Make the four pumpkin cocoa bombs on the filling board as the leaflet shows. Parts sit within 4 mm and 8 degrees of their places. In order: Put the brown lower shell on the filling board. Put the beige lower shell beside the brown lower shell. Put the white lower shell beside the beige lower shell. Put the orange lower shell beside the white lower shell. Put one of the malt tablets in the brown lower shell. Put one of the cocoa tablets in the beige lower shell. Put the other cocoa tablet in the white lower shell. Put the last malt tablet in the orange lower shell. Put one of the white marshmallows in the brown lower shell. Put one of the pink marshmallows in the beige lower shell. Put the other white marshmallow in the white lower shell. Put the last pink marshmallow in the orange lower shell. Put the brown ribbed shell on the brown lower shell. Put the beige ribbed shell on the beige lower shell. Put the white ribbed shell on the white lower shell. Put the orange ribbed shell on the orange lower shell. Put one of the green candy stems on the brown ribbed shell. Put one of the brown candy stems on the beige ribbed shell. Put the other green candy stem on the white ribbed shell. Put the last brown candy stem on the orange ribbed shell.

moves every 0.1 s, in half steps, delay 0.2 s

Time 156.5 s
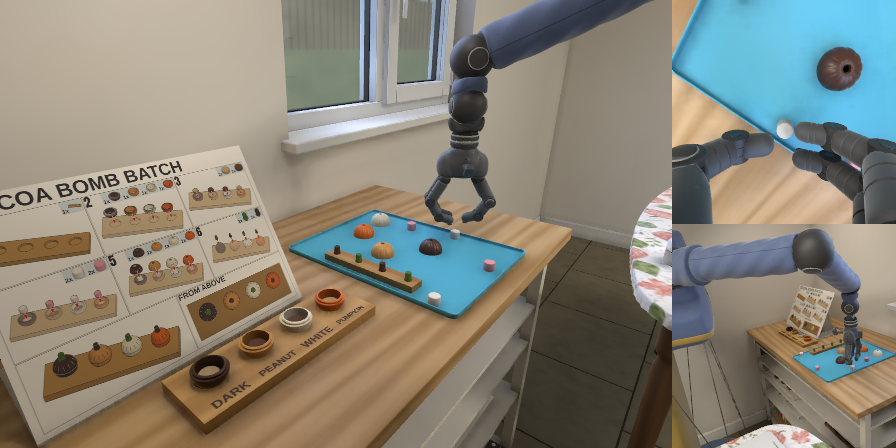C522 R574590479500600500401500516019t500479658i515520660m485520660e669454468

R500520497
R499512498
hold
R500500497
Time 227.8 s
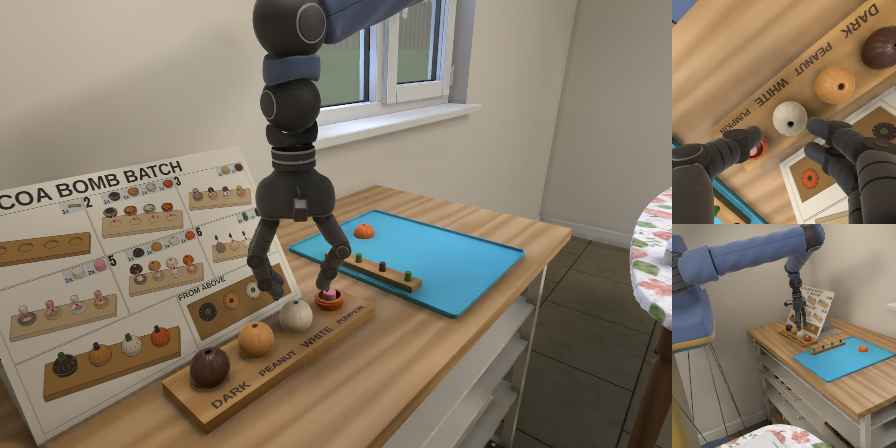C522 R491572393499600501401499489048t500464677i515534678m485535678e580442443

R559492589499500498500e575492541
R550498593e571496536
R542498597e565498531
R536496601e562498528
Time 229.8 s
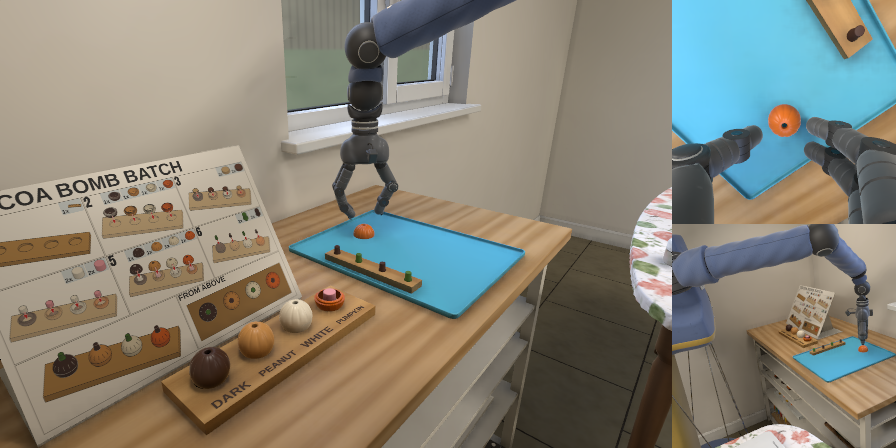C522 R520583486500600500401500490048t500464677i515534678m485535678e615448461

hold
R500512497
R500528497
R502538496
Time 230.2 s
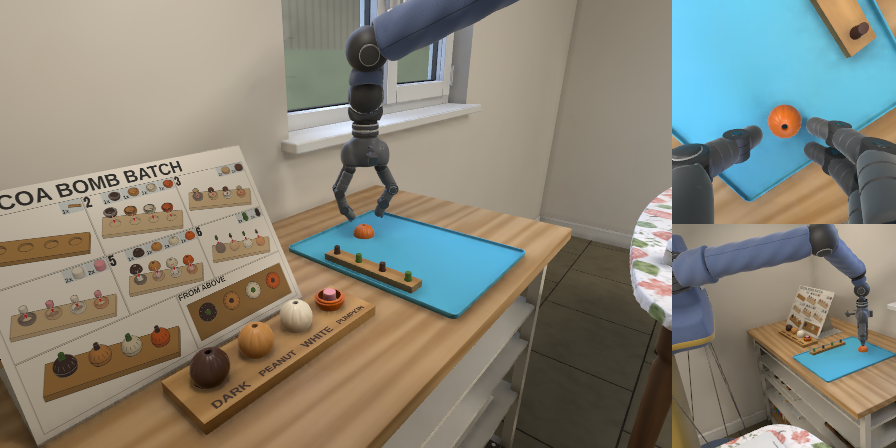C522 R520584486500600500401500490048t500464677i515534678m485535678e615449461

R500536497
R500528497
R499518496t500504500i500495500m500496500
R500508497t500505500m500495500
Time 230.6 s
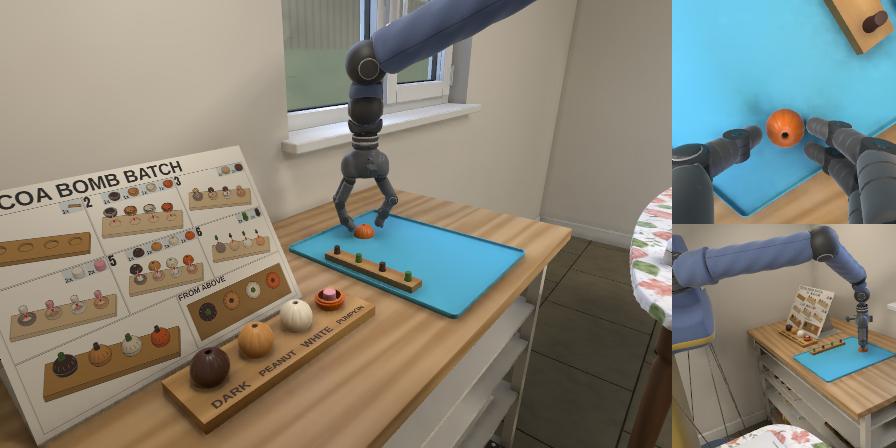C522 R520592486500600500401500490048t500464677i515534678m485535678e614454461

R500502497t500505500i500495500
Rt500505500i500495500m500495500
Rt500501500i500499500m500500501
Rt500503499i500498499m500498499
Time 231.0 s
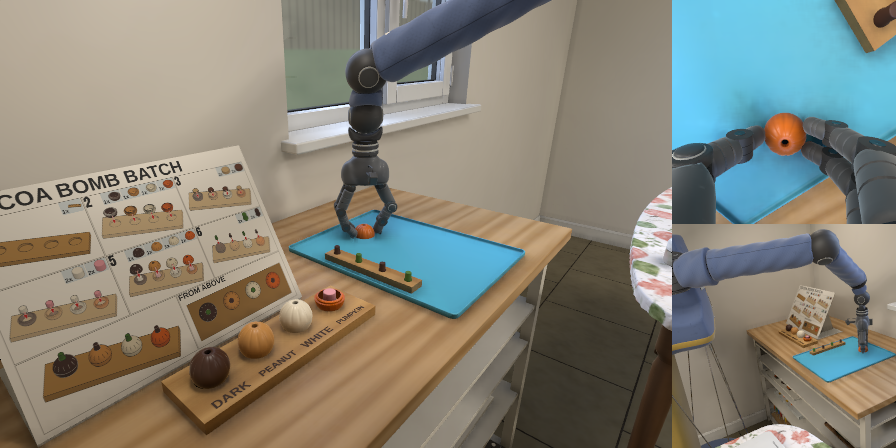C522 R520593486500600500401500490040t500468677i515530679m485531679e614455461

Rt500504499i500497499m500497499
R500496497t500505499i500496499m500496499
R499480496
R498458494500502500500e502480499
R495432481500506500500e503462498
R493416465500508500500e506458498
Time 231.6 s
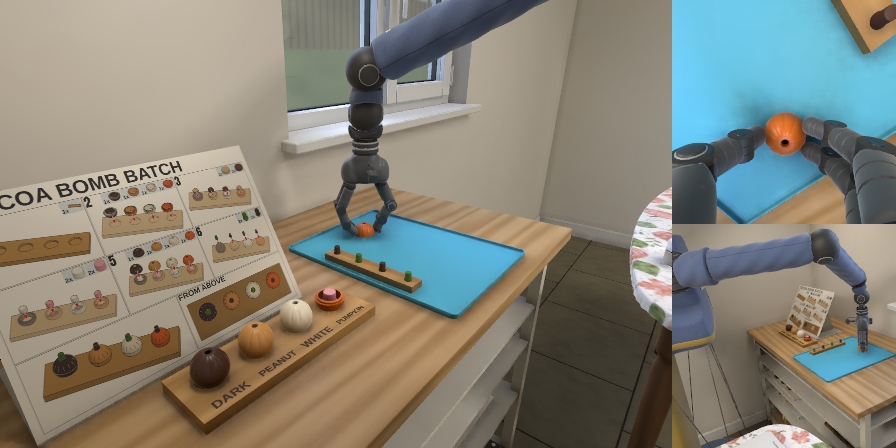C522 R520590485500600500400500491038t500469677i515529678m485530678e615453461

R487416441500510500500e502460496
R481430421499512498500e495468494
R475448406499514498500e487482493
R473466397499514498500e478490492
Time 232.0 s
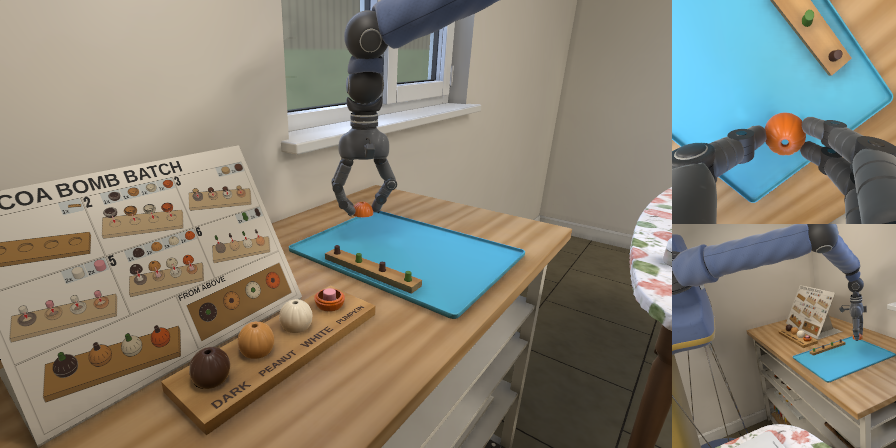C522 R517573474499600500400499498038t500469677i515529678m485530678e617443460

R473480394499514498500e473498491
R473486394500514500500e470504491
R477494392500514500500e467510490
R474496388500514500500e460514488
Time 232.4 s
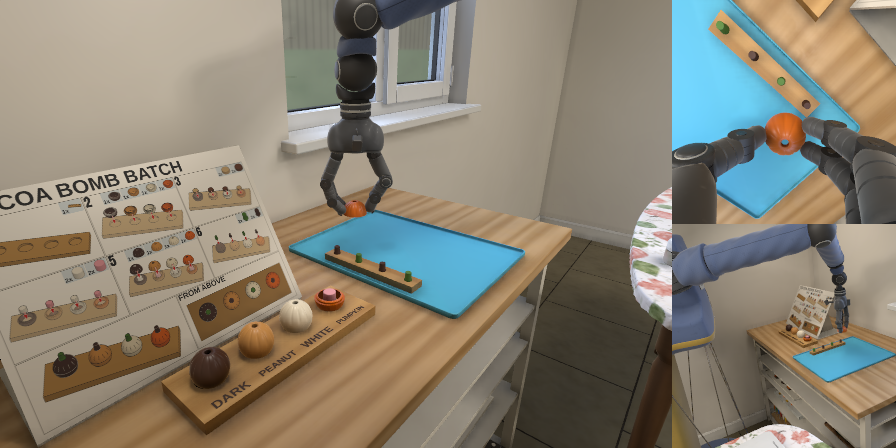C522 R511568449500600501401500510038t500469677i515529678m485530678e612441459

R474498391497514500500e456516486
R474500391497514500500e455516484
R474504391500514500500e450514481
R474506391500512500500
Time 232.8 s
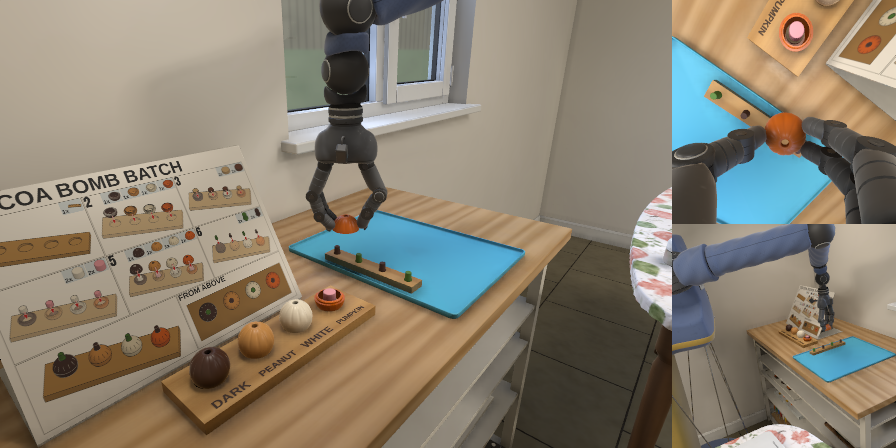C522 R506568429500600500402500520038t500469677i515529678m485530678e603442456

R477510402499510498500
R481514416497508500500
R487520447498506501500
R496524475
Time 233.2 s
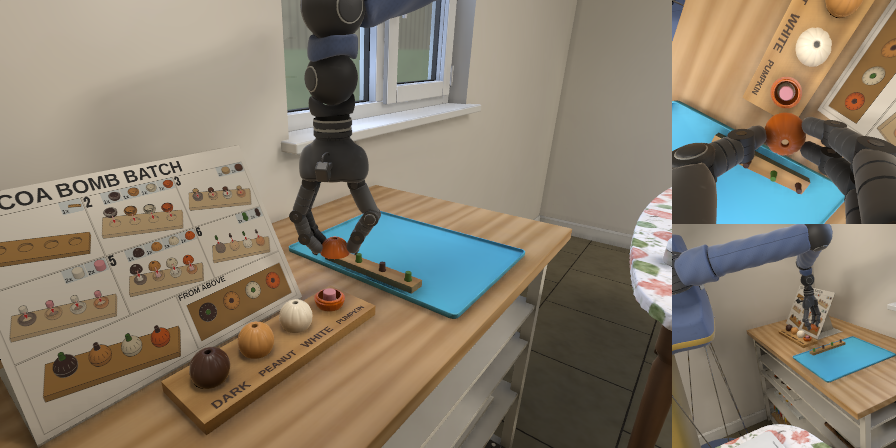C522 R501571408500600500404500527038t500469677i515529678m485530678e592446451

R498516491
hold
hold
hold
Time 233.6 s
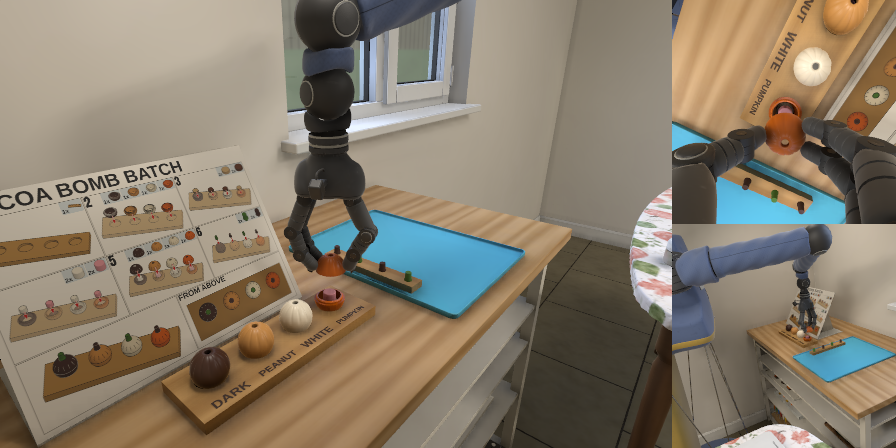C522 R501574406500600500404500529038t500469677i515529678m485530678e591449450

R499514488e492508496
R495532481
R495542481
R497542490
R499534496
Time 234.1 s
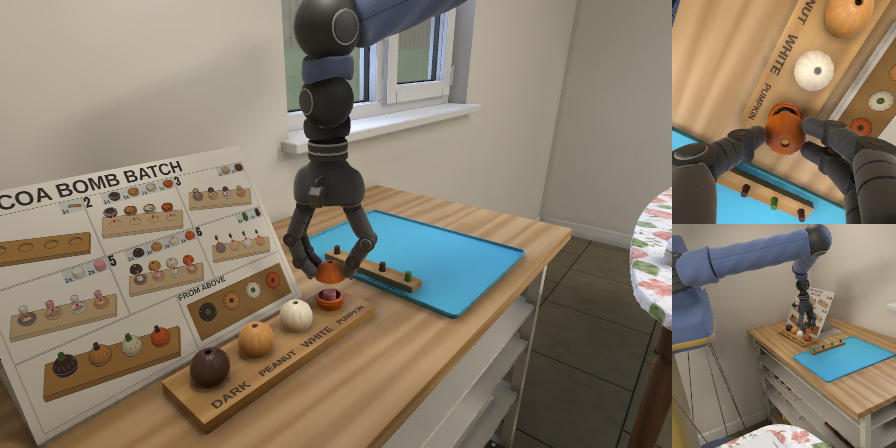C522 R500579403500600500404500528038t500469677i515529678m485530678e588453449

R500522497t500503499i500498499m500497499
R500510497t500501500i500499500m500499500
Rt500499500i500501500m500501500
Rt500498500i500502500m500502500
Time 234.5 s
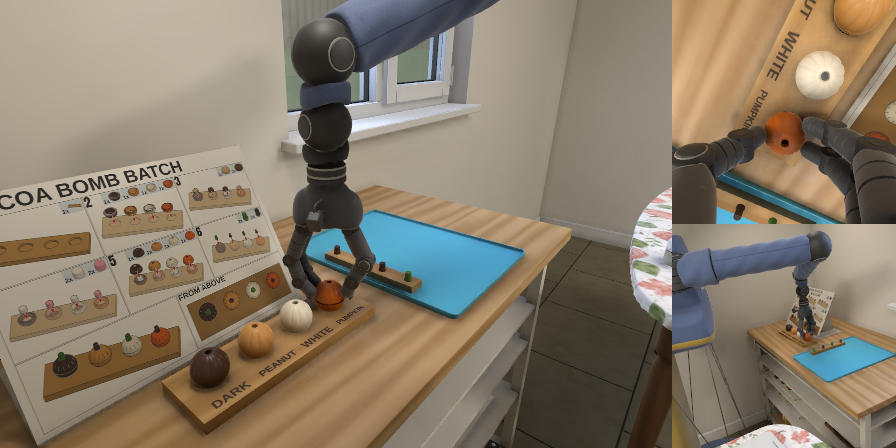C522 R500586403500600500404500529039t500469677i515529678m485530678e587457449

Rt500496500i500504500m500504500
Rt500496500i500504500m500504500
hold
Ri500502500m500501500
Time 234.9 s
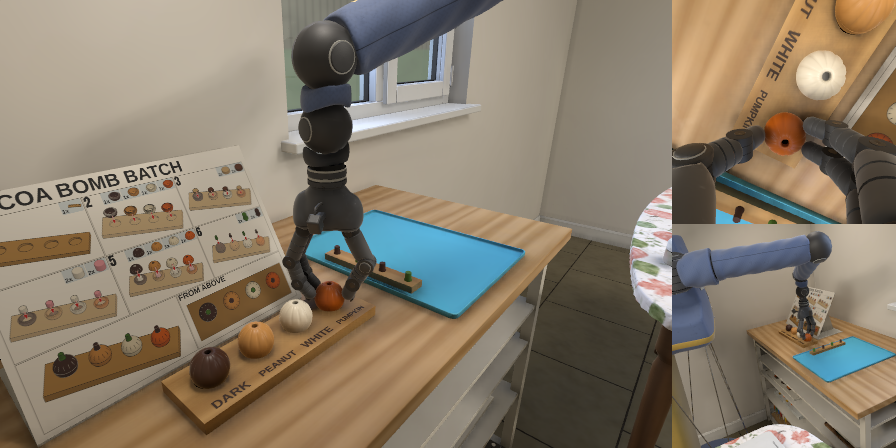C522 R500586403500600500404500528046t500465677i515533678m485534678e587457449

hold
hold
R499482496
R502462499t500505500i500495500m500496500e502476499
R507444515t500513500i500488500m500488500e514464505
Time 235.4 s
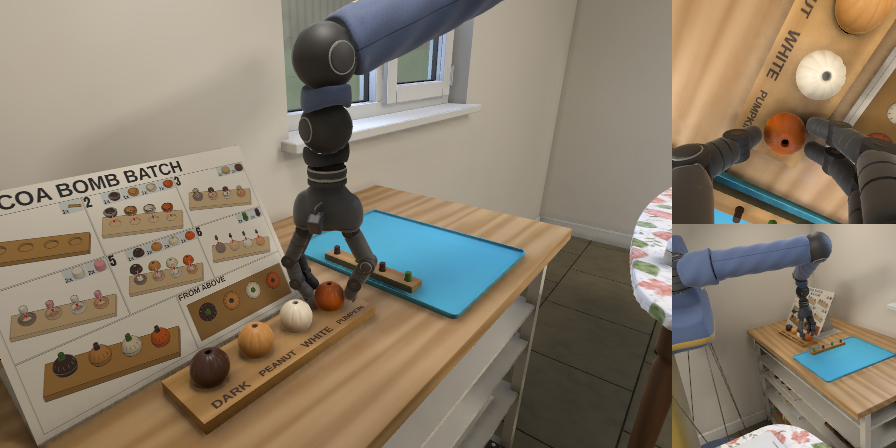C522 R500584403500600500404500528049t500464677i515534678m485535678e587456449

R513440536500504500500t500513500i500488500m500488500e530462512
R523454563500510500500t500512500i500488500m500488500e547476522
R531472585500514500500i500494500m500494500e559486527
R534488595500516500500i500495500m500495500e563496529
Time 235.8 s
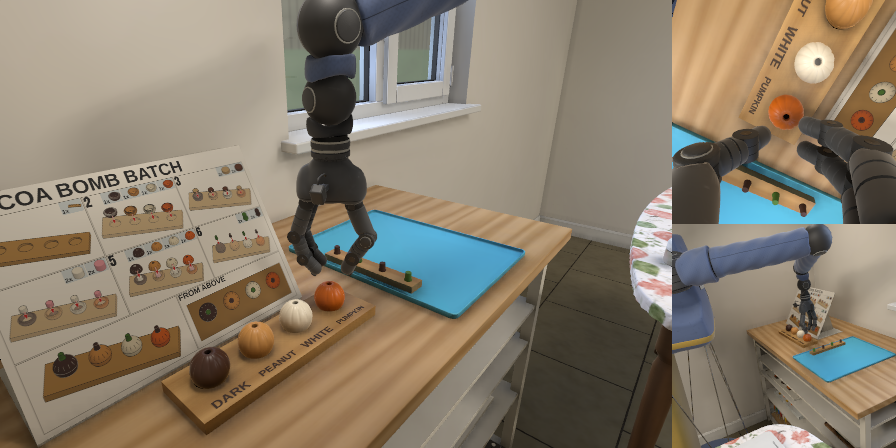C522 R503574410500600500405500532024t500477677i515523678m485523678e594448452

R534496595500516500500t500504499i500497499m500497499e558504526
R534504593502516499500t500500499i500499500m500498500e553504522
R531512589502514499500
R528524575502512499500t500499500
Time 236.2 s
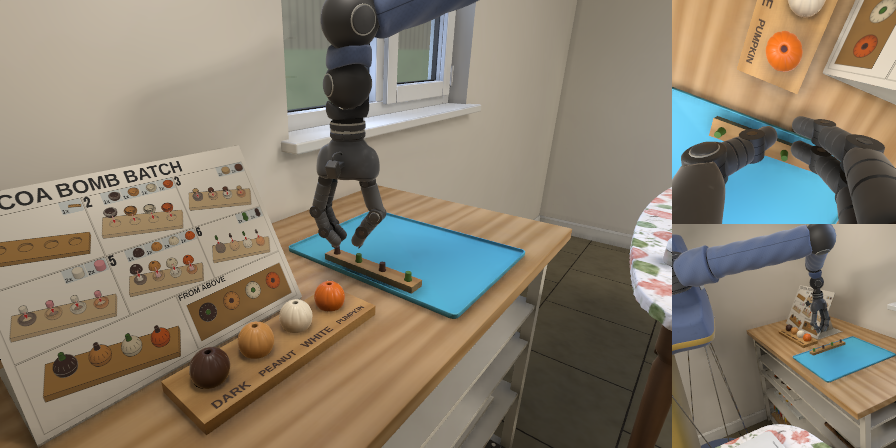C522 R511574434500600500410500544015t500481676i515518678m485519678e607448458

R521536557500510500500
R512536531
R506530511
R500516497
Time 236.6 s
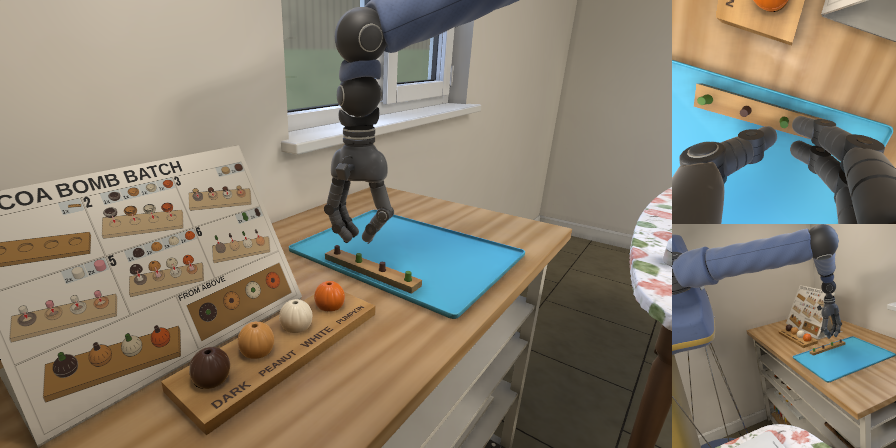C522 R515581445500600499413500549016t500481676i515519678m485518678e613453461

hold
hold
hold
R500512500
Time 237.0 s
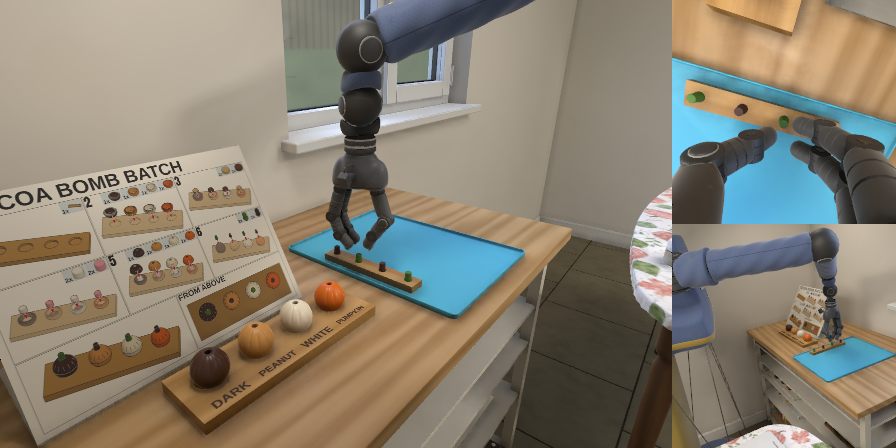C522 R515583445500600500413500549016t500481676i515519678m485518678e613454461

R500526500e494516499
R502530499
R500520497t500504500i500495500m500495500
R500510497
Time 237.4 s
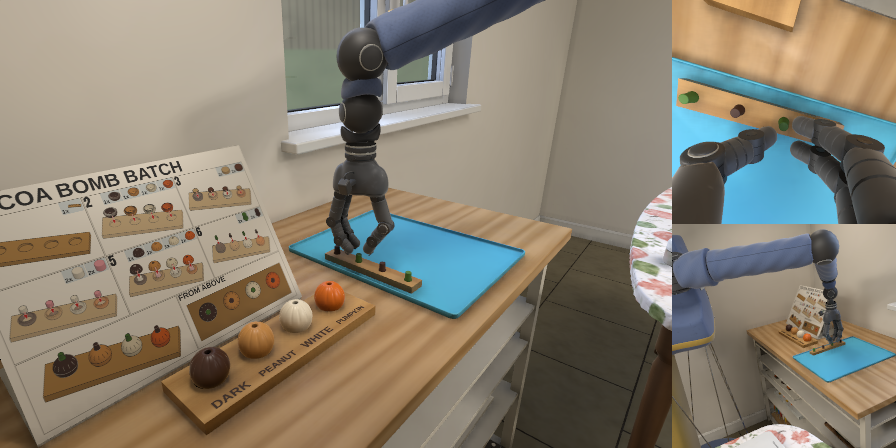C522 R515588445500600500413500549016t500481676i515519678m485518678e612456460

R500504497t500504500i500494500m500494500
Rt500504500i500494500m500494500
Rt500504500i500494500m500494500
Rt500499500i500499499m500494499
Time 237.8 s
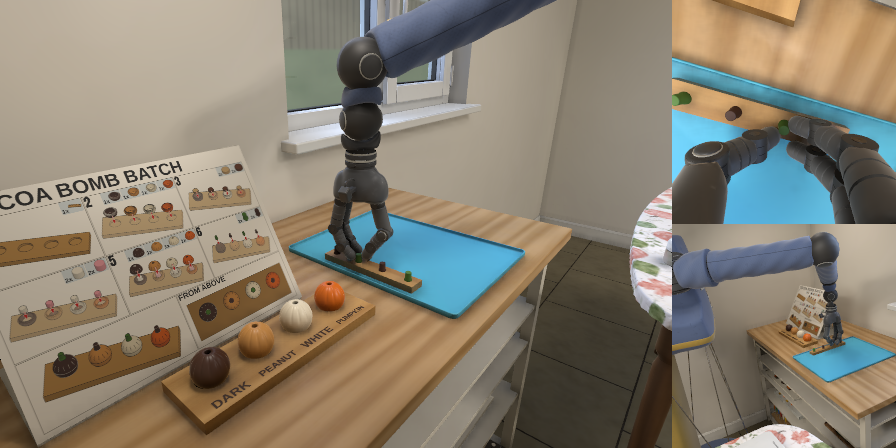C522 R515590445500600500413500549006t500485676i515513679m485512678e612458461

Rt500501499i500498498m500500499
R498496497
R498480497t500503499i500497499m500501500
R498460494
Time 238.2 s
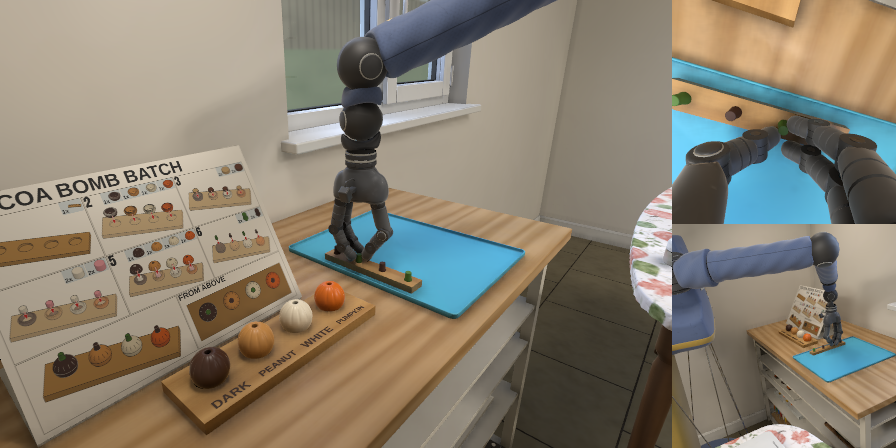C522 R515589445500600500413500549004t500485676i515512678m485509677e612458460

R493436485e498464497
R485420474502498499500e489454493
R471418456502496499500e475456487
R461430439499494498500e460466481
